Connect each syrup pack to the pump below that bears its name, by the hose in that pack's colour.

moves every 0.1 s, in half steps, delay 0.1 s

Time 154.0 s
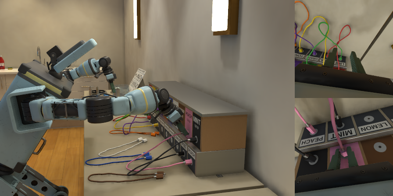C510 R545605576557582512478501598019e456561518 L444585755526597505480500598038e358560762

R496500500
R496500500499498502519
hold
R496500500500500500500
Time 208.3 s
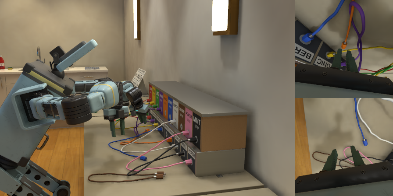C510 R467608574506599492582500557038e430562507 L496625686524587543413500550028e434572722

R497504436502508501500 L499512502
R500502465
hold
R503500499
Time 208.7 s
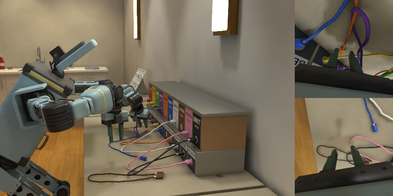C510 R466609562505600493585499553038e423564502 L496628686523587544412500547030e434573722

hold
R500500500
hold
L500498500
L499498497
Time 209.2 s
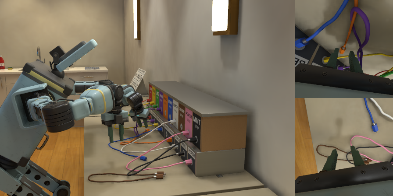C510 R466609562505600493585500553038e423564502 L496628686523587544412500548030e434572722

L499498497
hold
hold
L503508508500504500500
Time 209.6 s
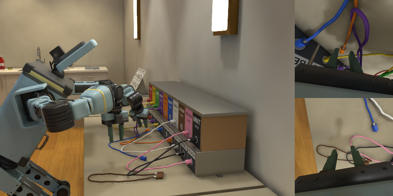C510 R466609562505600493585500553038e423564502 L496627686523587544412500547030e435572722

L505518513501508498500
L505530513501508498500
L505536509501506498500
L502536505
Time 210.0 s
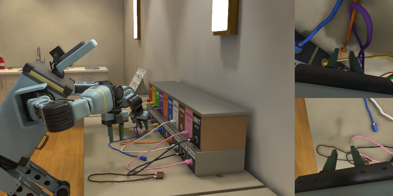C510 R466609563505600493585500553038e423564502 L497633689527586543415500552030e434575724

L503528503500502500500
L508516512
L514506523
L518502529
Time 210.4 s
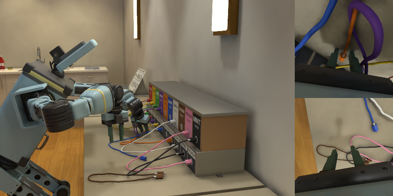C510 R466609562505600493585500553038e423564502 L499637691527586543415500553030e433578725

L516502529
L510500517
L504498506
hold
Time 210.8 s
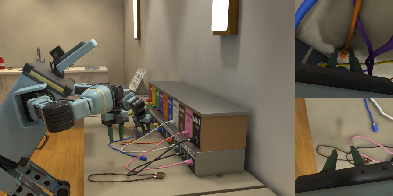C510 R466609563505600493585500553038e423564502 L501637695527586543415500553030e433578726

L502500501500500500470
hold
hold
hold
